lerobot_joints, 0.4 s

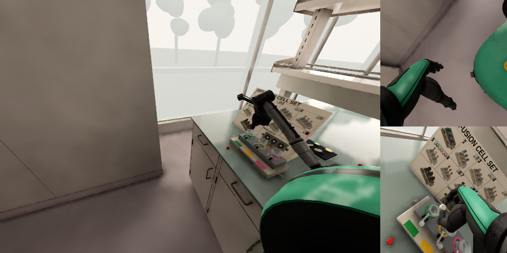R joints 13 59 21 90 22 -97 57, 414 -663 980, 0 0 -100, 20 -98 0, 6, tips 18 32 106, 18 60 108, 7 45 63, -10 43 56, -22 42 51. L joints -25 9 0 60 3 0 -4, 131 312 419, -13 16 -98, -99 7 14, 96, tips 15 12 123, 21 -106 124, 4 -106 125, -13 -107 122, -28 -104 102. Torso joints 268. Base. Head -32 28. Camera 123 -48 1342, 70 -47 -54, -53 -85 5
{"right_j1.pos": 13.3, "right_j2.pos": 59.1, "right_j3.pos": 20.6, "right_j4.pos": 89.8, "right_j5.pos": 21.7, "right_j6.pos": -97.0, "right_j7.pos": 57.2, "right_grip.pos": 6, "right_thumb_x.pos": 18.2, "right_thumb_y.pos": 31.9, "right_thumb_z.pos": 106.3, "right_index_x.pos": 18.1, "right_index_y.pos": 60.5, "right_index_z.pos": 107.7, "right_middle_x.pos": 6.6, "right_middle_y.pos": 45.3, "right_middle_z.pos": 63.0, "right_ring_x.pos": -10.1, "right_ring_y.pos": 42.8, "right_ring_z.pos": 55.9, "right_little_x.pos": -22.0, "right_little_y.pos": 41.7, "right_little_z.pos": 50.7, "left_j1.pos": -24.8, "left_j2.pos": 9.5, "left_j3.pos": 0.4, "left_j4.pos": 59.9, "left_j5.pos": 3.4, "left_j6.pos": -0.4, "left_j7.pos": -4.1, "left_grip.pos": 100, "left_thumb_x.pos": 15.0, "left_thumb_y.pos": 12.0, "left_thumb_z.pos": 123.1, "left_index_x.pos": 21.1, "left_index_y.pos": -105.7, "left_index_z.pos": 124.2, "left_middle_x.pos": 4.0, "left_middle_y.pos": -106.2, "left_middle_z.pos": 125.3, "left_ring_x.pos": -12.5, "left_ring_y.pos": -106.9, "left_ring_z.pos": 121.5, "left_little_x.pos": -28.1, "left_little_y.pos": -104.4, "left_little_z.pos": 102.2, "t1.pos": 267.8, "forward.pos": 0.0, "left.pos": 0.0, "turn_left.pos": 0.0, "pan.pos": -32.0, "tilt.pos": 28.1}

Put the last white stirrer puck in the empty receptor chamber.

{"right_j1.pos": 11.2, "right_j2.pos": 56.9, "right_j3.pos": 21.2, "right_j4.pos": 89.2, "right_j5.pos": 20.4, "right_j6.pos": -93.8, "right_j7.pos": 58.0, "right_grip.pos": 0, "right_thumb_x.pos": 18.6, "right_thumb_y.pos": 35.7, "right_thumb_z.pos": 104.5, "right_index_x.pos": 19.1, "right_index_y.pos": 54.9, "right_index_z.pos": 105.2, "right_middle_x.pos": 6.6, "right_middle_y.pos": 44.5, "right_middle_z.pos": 62.6, "right_ring_x.pos": -10.2, "right_ring_y.pos": 43.0, "right_ring_z.pos": 55.8, "right_little_x.pos": -21.6, "right_little_y.pos": 41.7, "right_little_z.pos": 50.6, "left_j1.pos": -24.8, "left_j2.pos": 9.5, "left_j3.pos": 0.4, "left_j4.pos": 59.9, "left_j5.pos": 3.4, "left_j6.pos": -0.4, "left_j7.pos": -4.1, "left_grip.pos": 100, "left_thumb_x.pos": 15.0, "left_thumb_y.pos": 12.0, "left_thumb_z.pos": 123.1, "left_index_x.pos": 21.1, "left_index_y.pos": -105.7, "left_index_z.pos": 124.2, "left_middle_x.pos": 4.0, "left_middle_y.pos": -106.2, "left_middle_z.pos": 125.3, "left_ring_x.pos": -12.6, "left_ring_y.pos": -106.9, "left_ring_z.pos": 121.5, "left_little_x.pos": -28.2, "left_little_y.pos": -104.4, "left_little_z.pos": 102.2, "t1.pos": 267.8, "forward.pos": -0.2, "left.pos": 0.0, "turn_left.pos": 0.0, "pan.pos": -32.0, "tilt.pos": 28.1}
